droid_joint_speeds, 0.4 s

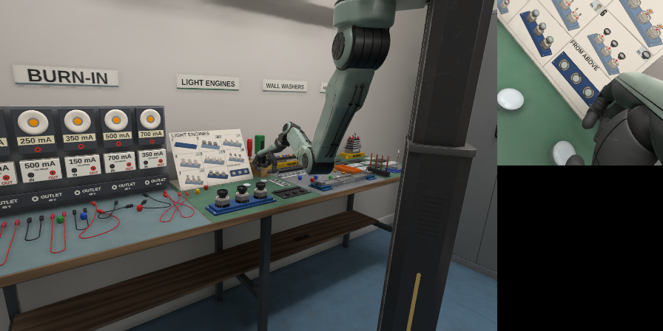R joints 54 25 82 27 -80 -43, 532 -441 852, 3 0 -100, 99 -15 3, 24, tips 23 26 128, 22 86 130, 8 52 89, -13 48 80. Torso joints 645. Base. Camera -24 826 1233, 44 -86 -24, -89 -46 2

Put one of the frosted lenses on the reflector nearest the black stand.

[0.02, 0.04, -0.11, 0.00, 0.06, -0.03, 0.79, 0.000, 0.000, 0.000, 0.000, 0.000, 0.000, 0.000, 0.000, 0.000, 0.000, 0.000, 0.000, 0.000, 0.000, 0.000, 0.000]
